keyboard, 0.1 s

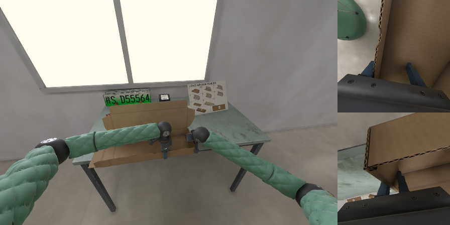R 154 637 631, -13 77 62, -98 -3 -17, 20. L -29 664 534, -1 100 3, -18 -3 98, 70. Base. Camera 1537, 0 55 84, 100 0 0

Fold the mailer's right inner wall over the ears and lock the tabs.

R> r2 x8 L> x2
